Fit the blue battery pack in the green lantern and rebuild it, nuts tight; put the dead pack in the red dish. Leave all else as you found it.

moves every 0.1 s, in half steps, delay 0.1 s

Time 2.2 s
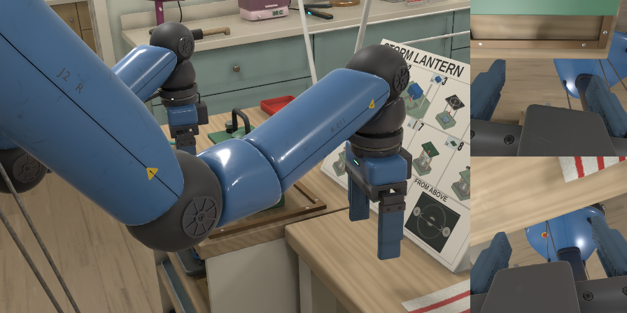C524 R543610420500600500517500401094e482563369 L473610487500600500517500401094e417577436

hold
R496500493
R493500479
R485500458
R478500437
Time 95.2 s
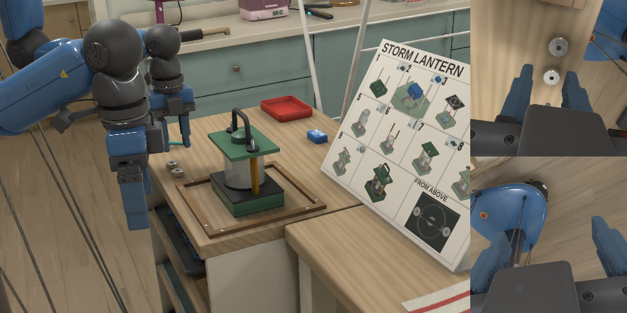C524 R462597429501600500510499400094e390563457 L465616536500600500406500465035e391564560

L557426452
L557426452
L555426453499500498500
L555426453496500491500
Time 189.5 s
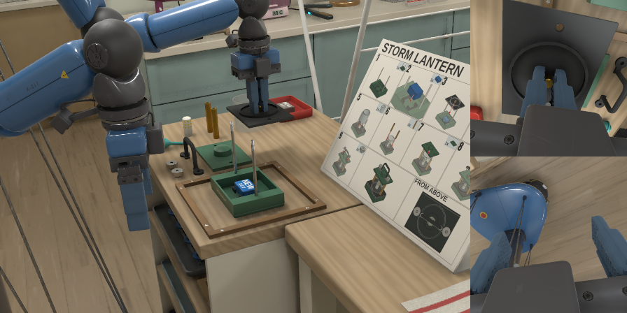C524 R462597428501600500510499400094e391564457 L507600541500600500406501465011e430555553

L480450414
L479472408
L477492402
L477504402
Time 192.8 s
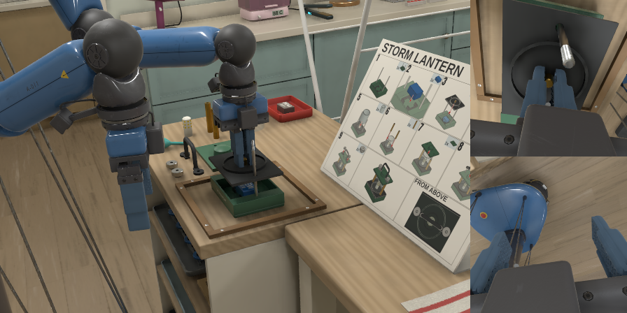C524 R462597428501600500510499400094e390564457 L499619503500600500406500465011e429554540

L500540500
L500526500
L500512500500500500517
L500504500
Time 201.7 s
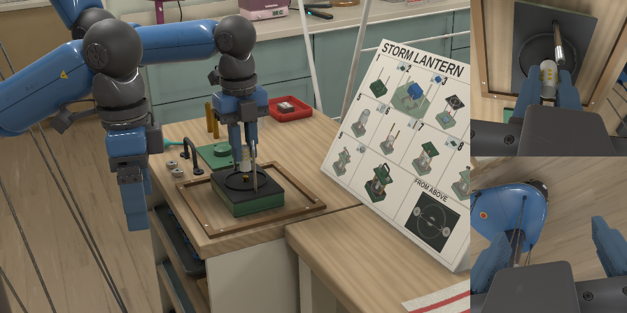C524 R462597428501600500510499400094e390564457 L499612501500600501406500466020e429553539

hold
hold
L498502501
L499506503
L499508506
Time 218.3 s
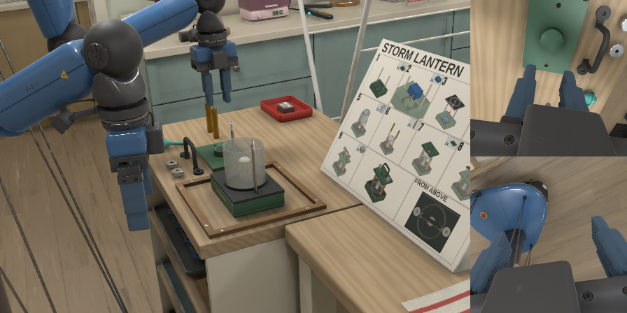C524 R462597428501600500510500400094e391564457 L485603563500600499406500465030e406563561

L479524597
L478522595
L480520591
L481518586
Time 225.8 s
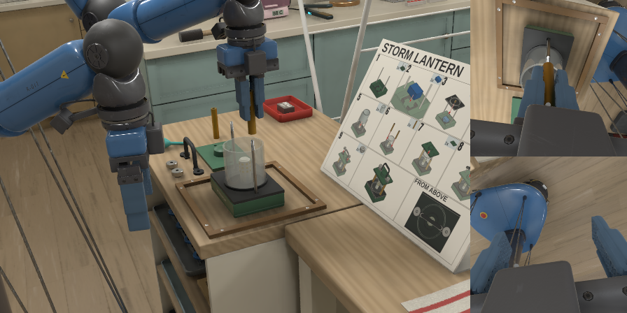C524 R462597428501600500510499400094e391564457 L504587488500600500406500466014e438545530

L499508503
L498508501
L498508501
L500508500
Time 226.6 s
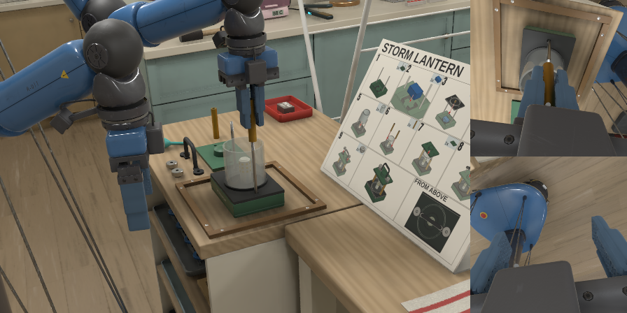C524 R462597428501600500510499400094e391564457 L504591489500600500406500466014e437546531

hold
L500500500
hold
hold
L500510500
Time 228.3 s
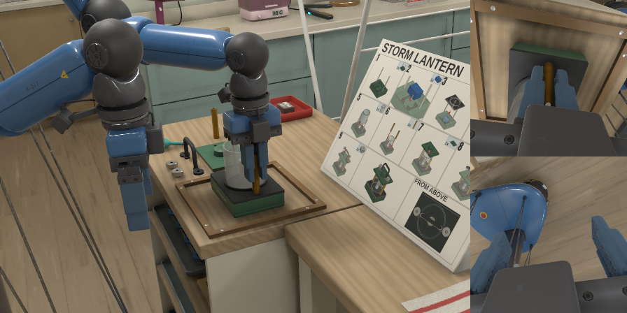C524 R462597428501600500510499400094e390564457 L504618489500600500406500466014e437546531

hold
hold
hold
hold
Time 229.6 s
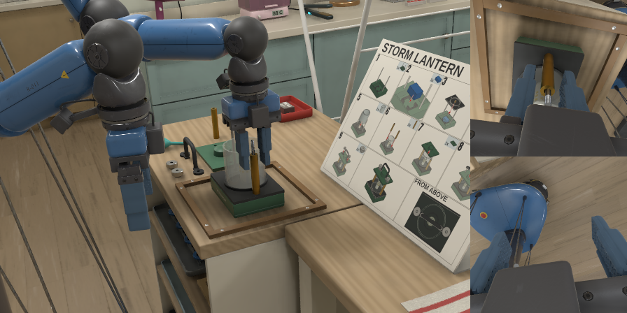C524 R462597428501600500510499400094e391564457 L504606489500600500406500466030e436547531

L493430529
L488452557
L482478580
L479496597
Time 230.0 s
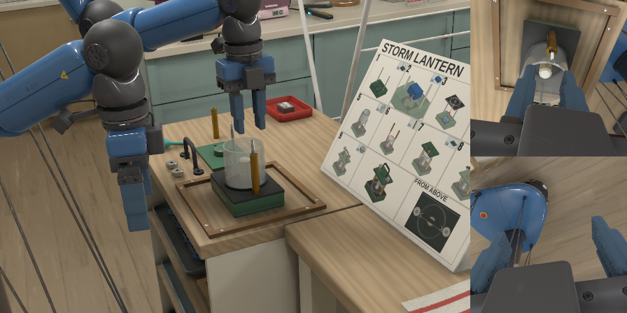C524 R462597428501600500510500400094e391564457 L502593497500600500406500466030e432551537

L477504605
L476506603
L475512602
L477518601
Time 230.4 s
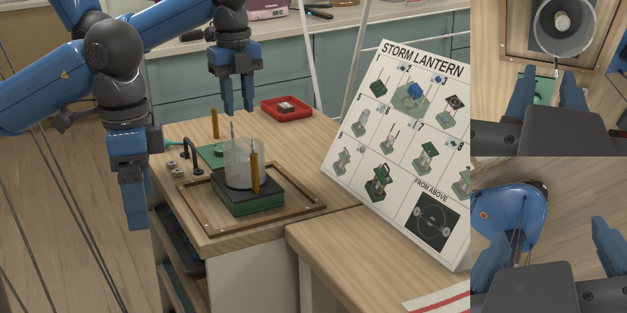C524 R462597429501600500510499400094e391564457 L497594520500600500406500466030e423558548

L477522598
L479526597
L477528598
L477526598
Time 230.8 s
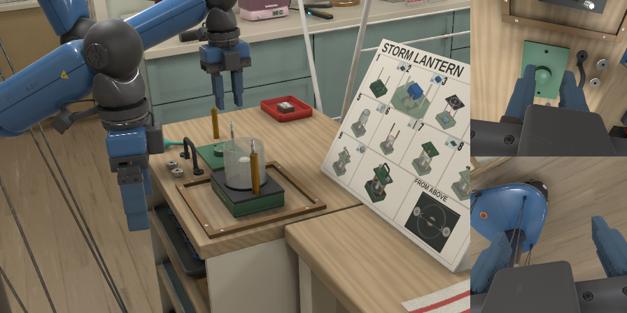C524 R462597428501600500510500400094e391564457 L492598539500600500406500466030e417560555

L477526598
L479526597
L479526597
L479526597
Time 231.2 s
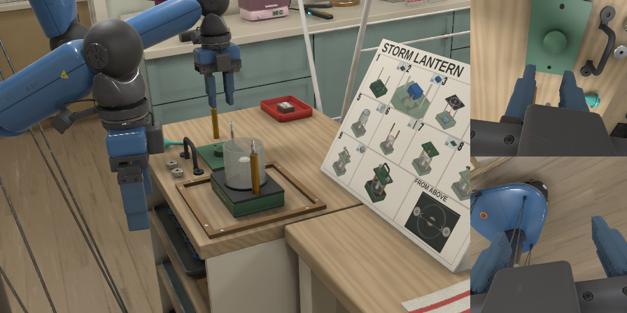C524 R462597428501600500510500400094e391564457 L487605564500600500406500466030e408563561

L478526592
L481522586
L487516562
L491510537
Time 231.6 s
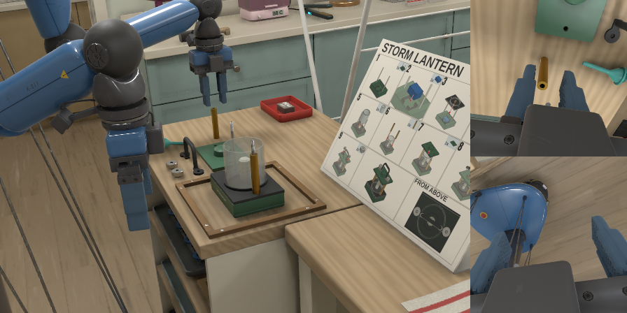C524 R462597428501600500510499400094e391564457 L483610581500600500406500466030e406563563

L495504518
hold
hold
hold
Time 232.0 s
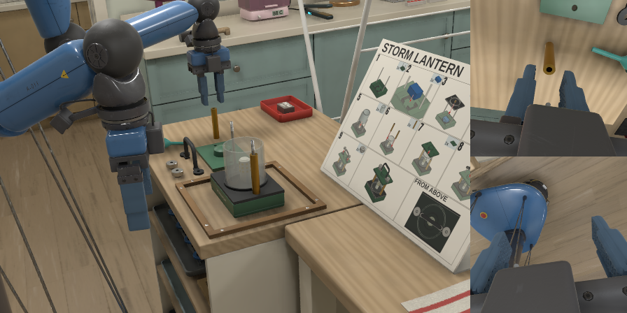C524 R462597428501600500510499400094e391564457 L481611587500600500406500466030e405563564

L502510499
L500522500
L499538498
L500550500
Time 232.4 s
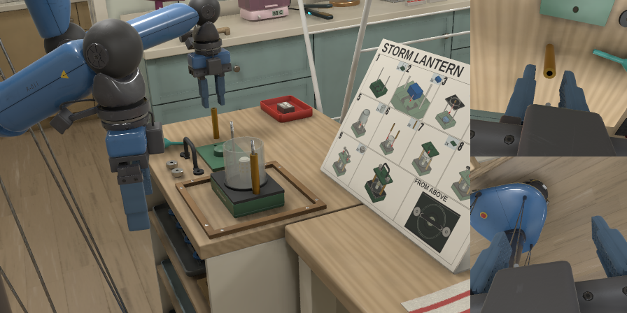C524 R462597428501600500510499400094e391564457 L481615586500600500406500466030e405563564

L500550500
L500540500
L500528500
L500518500
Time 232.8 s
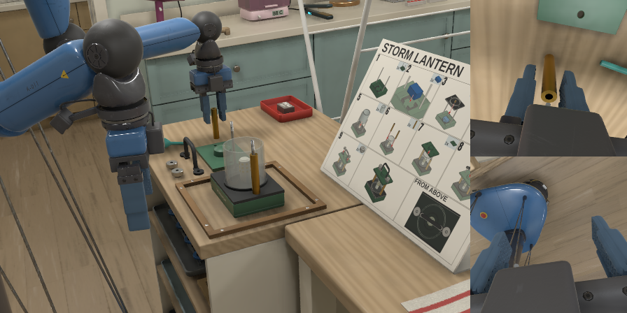C524 R462597428501600500510499400094e391564457 L481625586500600500406500466030e405563564

L500510500
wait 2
L500498500500500500470
hold
L500500500
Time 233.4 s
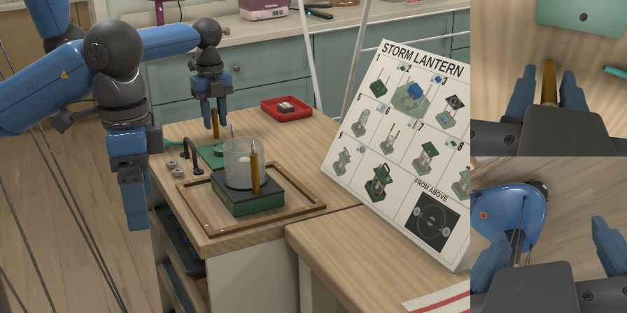C524 R462597428501600500510499400094e391564457 L481627586500600500406500466030e405563564

hold
hold
hold
hold
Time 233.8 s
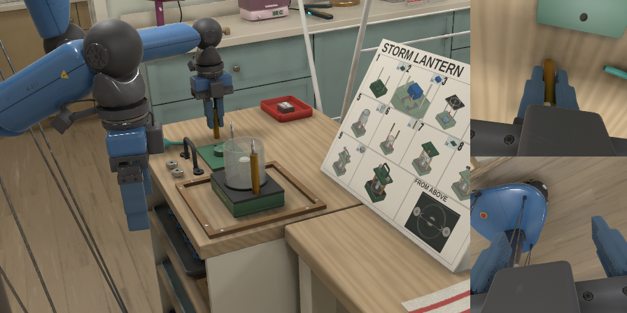C524 R462597428501600500510499400094e391564457 L482627586500600500406500466014e405563564

hold
L500490500
L500478500
L500462500
L497452499
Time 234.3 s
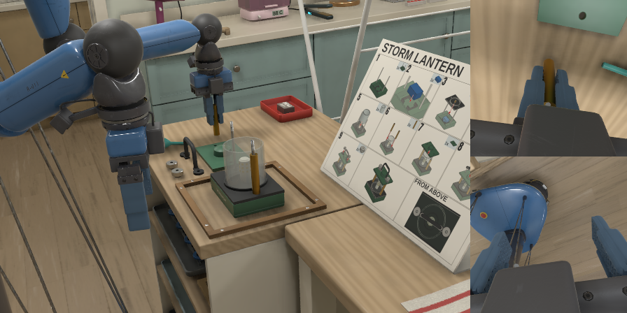C524 R462597428501600500510499400094e391564457 L482622586500600500406500466014e405563564

L497458499
L500472500
L500486500
hold
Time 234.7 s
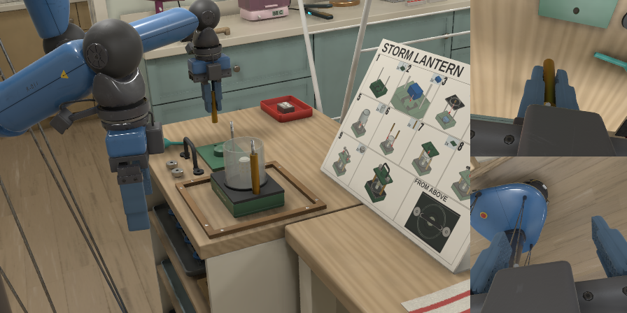C524 R462597428501600500510499400094e391564457 L481615586500600500406500466014e405563564

L500500500
hold
L501498497
L502494489
L503488476
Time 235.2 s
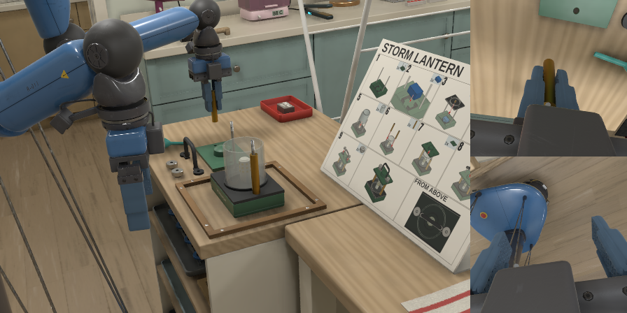C524 R462597428501600500510499400094e391564457 L482615586500600500406500466014e405563564

L507478454
L513468433
L515462422
L515460415
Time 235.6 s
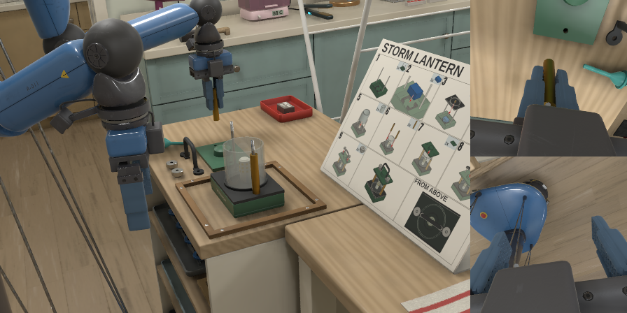C524 R462597428501600499510499400094e391564457 L484610574500600501406500466014e406563562

L515460412
L516460414
L516460414
L515460412499498498500
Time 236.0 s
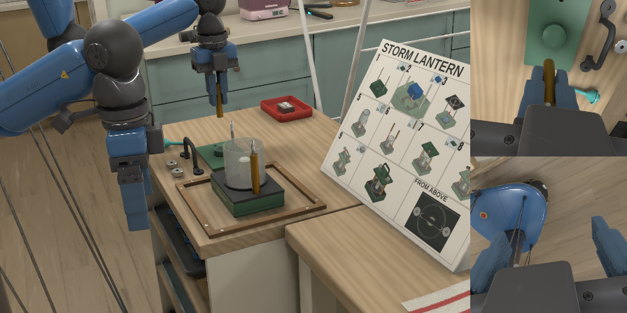C524 R462597428501600500510499400094e390564457 L487601555500600501406500466014e411562558

L515458412498498497500
L514458413495500493500
L512460414496500491500
L512462414495500489500
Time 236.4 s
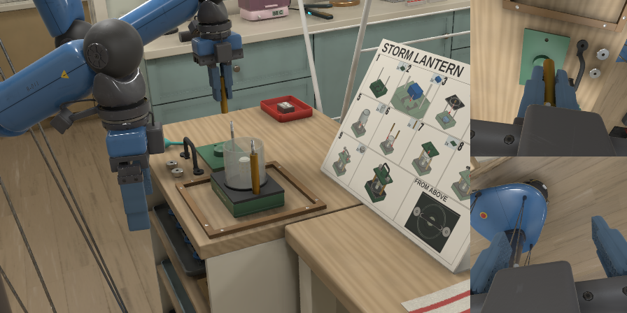C524 R462597428501600500510499400094e391564457 L490592536504600499406503465014e416561553

L514464421493500490500
L512470429495500493500
L509486446
L506500467499500503500
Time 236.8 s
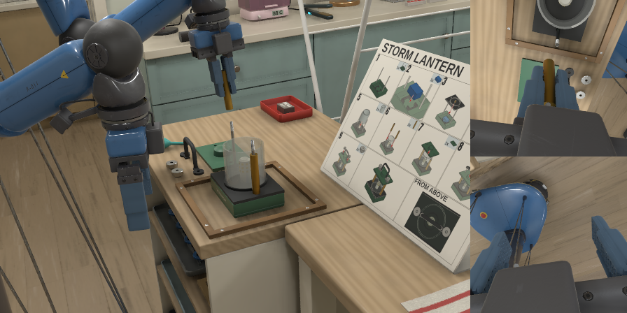C524 R462597428501600500510499400094e390564457 L493585519510599497407508465014e420559548

L504502485
hold
hold
hold
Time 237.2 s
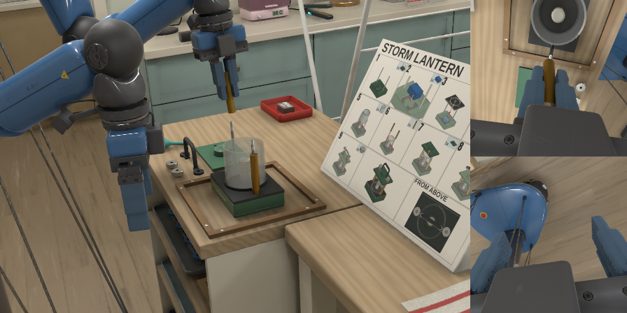C524 R462597428501600500510499400094e391564457 L494585516509600497407507465014e421558547

hold
L500504500501502502500
L500508500502502503500
L501508502502500506500
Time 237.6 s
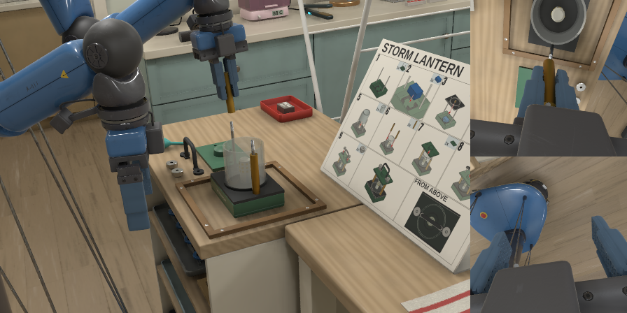C524 R462597428501600500510499400094e390564457 L494586516508600497406506466014e421558547

L499508503
L499508503502500503500
L497510502502500503500
L498508501502500503500
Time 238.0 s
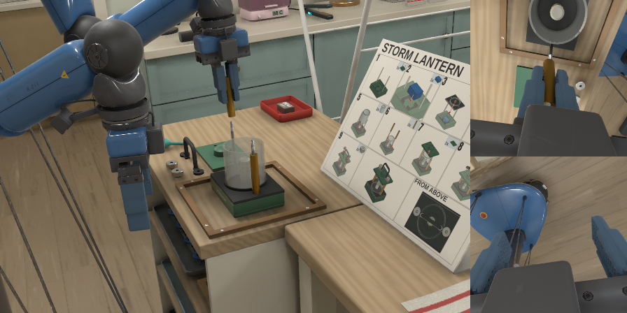C524 R462597428501600500510499400094e391564457 L494588516504600499406504466014e422558546

L498508501
L500508500501500504500
L500508500501500504500
L503508501502500503500
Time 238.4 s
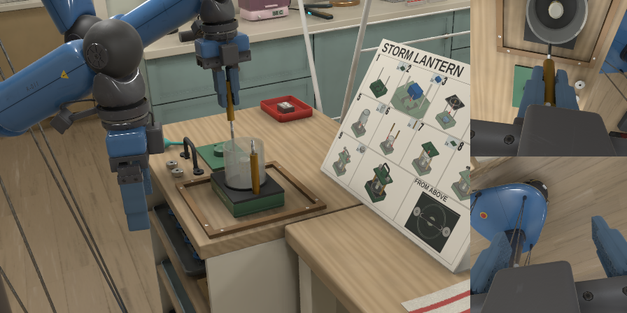C524 R462597428501600500510499400094e390564457 L493590516501600499406501466014e423557546

L502508499
L500506500
hold
hold
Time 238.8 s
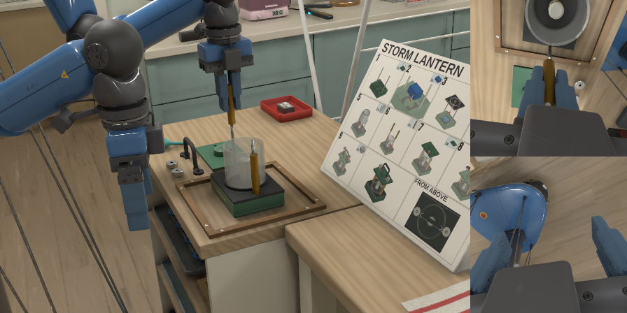C524 R462597428501600500510499400094e391564457 L494592516500600500406500466014e423557546

L500500500
hold
hold
L500510500
L500524500
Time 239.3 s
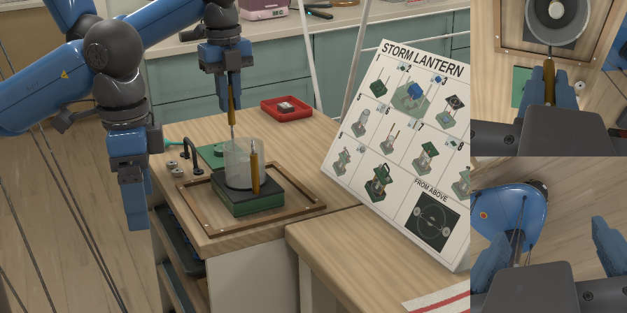C524 R462597428501600500510499400094e391564457 L494593516500600500406500466014e423557546

L498538501
L498546501
L500552500
L500552500
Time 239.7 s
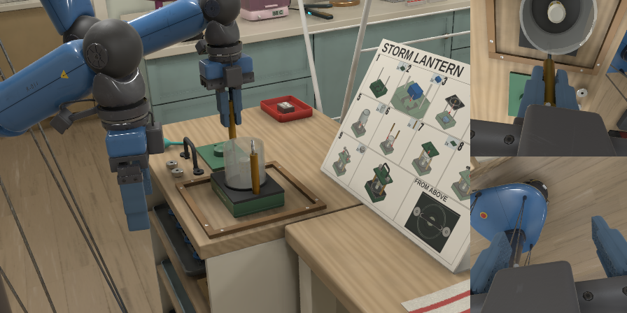C524 R462597428501600500510499400094e390564457 L494603516500600500406500466014e421558547

L500552500
L500550500
L500544500
L500536500
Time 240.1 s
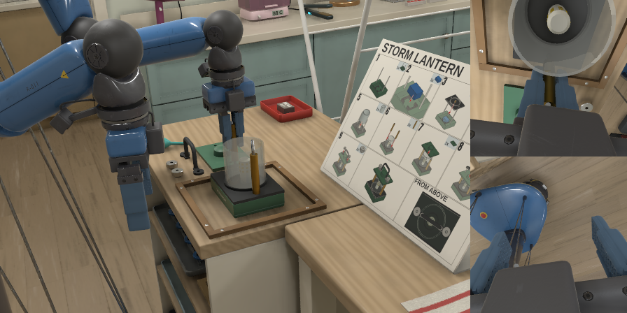C524 R462597428501600500510499400094e390564457 L494614516500600500406500466014e420559547

L500524500
L500512500500500500516
L500506500
hold
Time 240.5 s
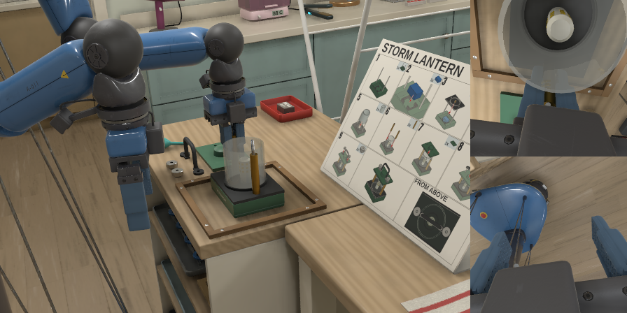C524 R462597428501600500510499400094e391564457 L494618516500600500406500466024e420559547

hold
hold
hold
L498488501
L498476501
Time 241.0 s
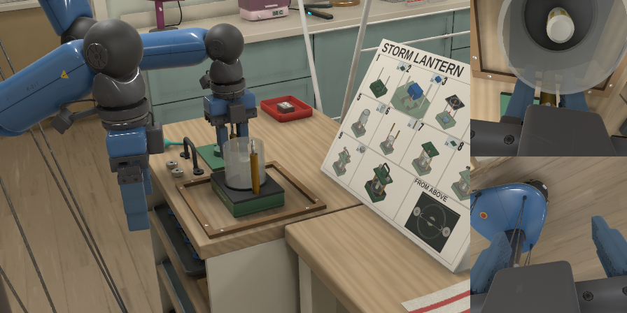C524 R462597428501600500510499400094e391564457 L494617516500600500406500466030e420559548

L500456500
L500436500
L500422500
L499420503
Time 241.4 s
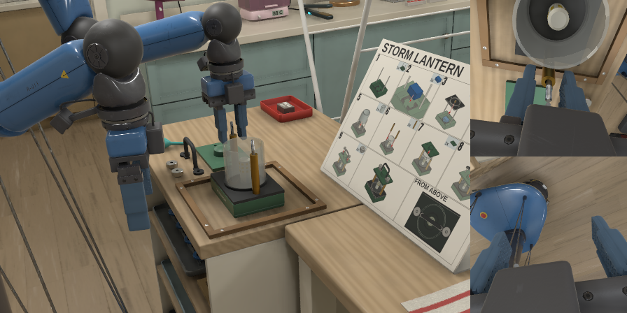C524 R462597428501600500510499400094e391564457 L494604517501600500406501466030e421558547

L496442522
L492474544499500503529
L487516562
L485548571500500500500
